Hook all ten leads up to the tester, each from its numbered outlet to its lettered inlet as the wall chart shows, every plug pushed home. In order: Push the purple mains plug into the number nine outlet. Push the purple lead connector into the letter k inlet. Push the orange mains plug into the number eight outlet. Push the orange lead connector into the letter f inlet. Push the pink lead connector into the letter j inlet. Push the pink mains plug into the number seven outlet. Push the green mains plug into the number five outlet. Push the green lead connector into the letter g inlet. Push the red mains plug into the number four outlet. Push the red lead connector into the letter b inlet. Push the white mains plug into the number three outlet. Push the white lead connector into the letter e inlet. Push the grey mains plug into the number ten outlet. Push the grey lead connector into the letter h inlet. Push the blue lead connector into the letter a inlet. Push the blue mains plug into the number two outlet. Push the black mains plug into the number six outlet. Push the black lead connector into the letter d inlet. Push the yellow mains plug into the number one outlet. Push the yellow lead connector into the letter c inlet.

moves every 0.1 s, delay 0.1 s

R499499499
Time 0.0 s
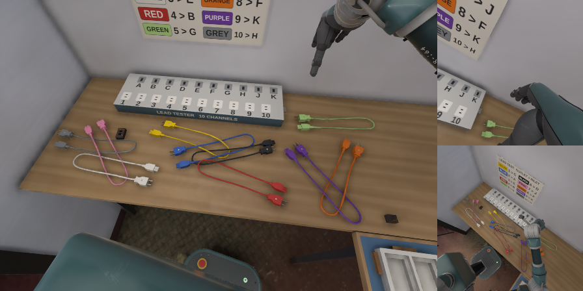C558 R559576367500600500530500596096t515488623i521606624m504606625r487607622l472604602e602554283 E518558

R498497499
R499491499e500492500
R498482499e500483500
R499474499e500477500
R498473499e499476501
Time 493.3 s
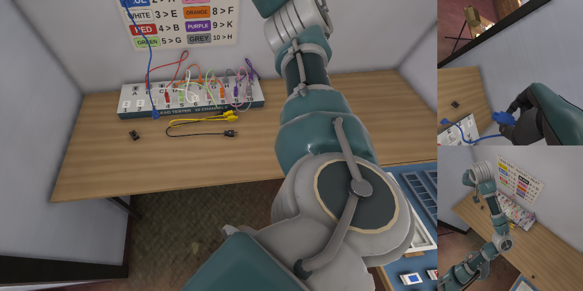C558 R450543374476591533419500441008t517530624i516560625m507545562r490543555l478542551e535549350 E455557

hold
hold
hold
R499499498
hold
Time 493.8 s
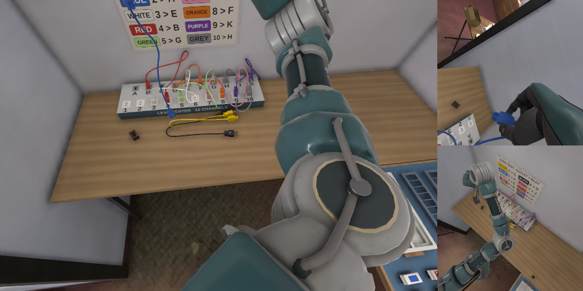C558 R450544374476591533419500441008t517530624i515560625m507545562r490543555l478542551e536550349 E455557

hold
hold
hold
hold
hold
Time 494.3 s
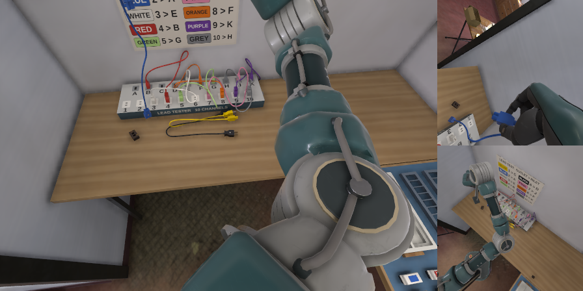C558 R450543374476591533419500441008t517530624i515560625m507545562r490543555l478542551e536550350 E455557

hold
hold
hold
hold
hold
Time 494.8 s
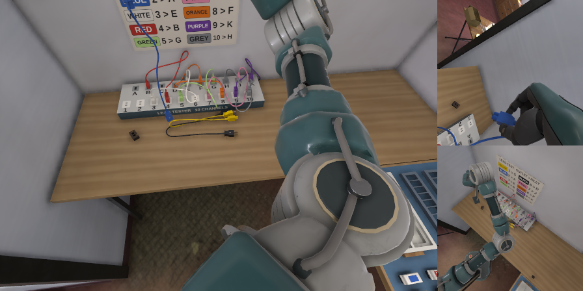C558 R450543374476591533419500441008t517530624i515560625m507545562r490543555l478542551e536550349 E455557

hold
hold
hold
hold
hold
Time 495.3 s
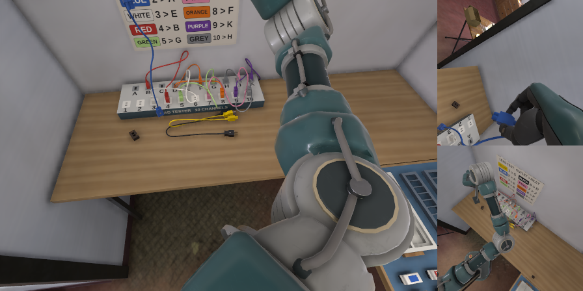C558 R450543374476591533419500441008t517530624i515560625m507545562r490543555l478542551e536550349 E455557

hold
hold
hold
hold
hold
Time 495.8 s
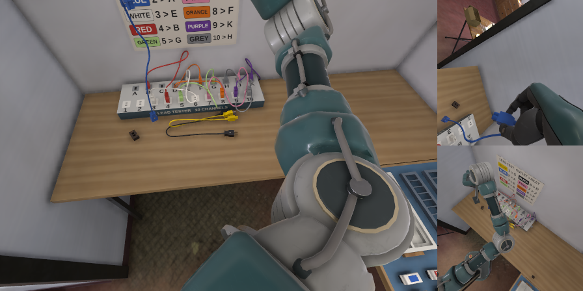C558 R450543374476591533419500441008t517530624i515560625m507545562r490543555l478542551e536550349 E455557

hold
hold
Rt499516495m500500501r500500501
hold
hold
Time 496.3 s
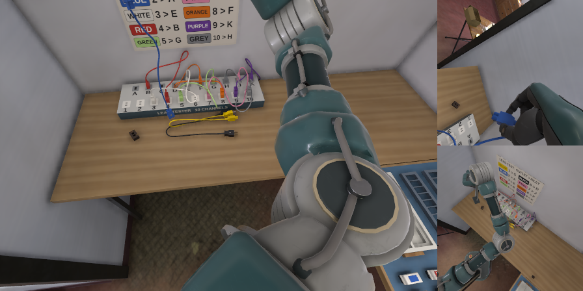C558 R450543374476591533419500441008t516530624i515561625m507545562r490543556l478542551e536550349 E455557

hold
hold
hold
Rt502515496
hold
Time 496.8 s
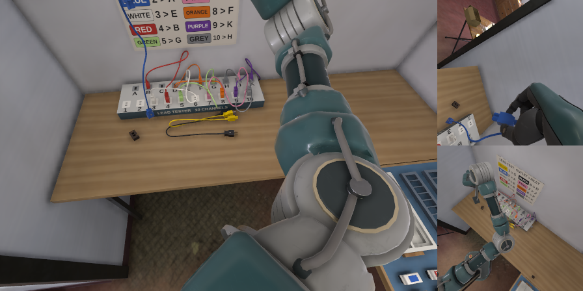C558 R450543374476591533419500441007t515530624i515561625m507545563r490543556l478542551e536550349 E455557

hold
hold
hold
hold
hold
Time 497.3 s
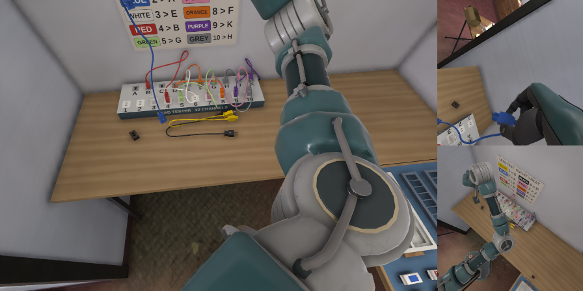C558 R450543374476591533419500441007t516530624i515561625m507545563r490543556l478542551e536550349 E455557

hold
hold
hold
hold
hold
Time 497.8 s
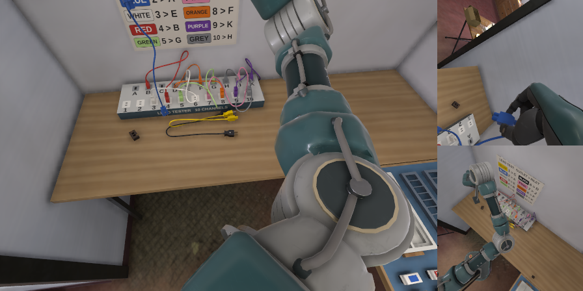C558 R450543374476591533419500441007t516530624i515561625m507545563r490543556l478542551e536550349 E455557

hold
hold
hold
hold
hold
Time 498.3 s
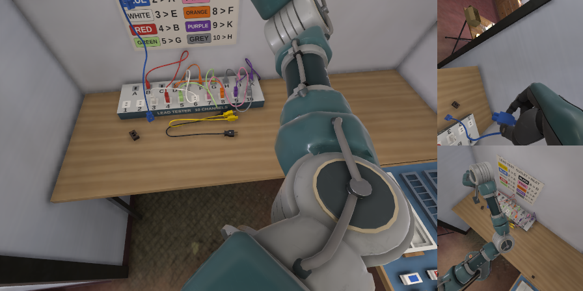C558 R450543374476591533419500441007t516530624i515561625m507545563r490543556l478542551e536550349 E455557

hold
hold
hold
hold
hold
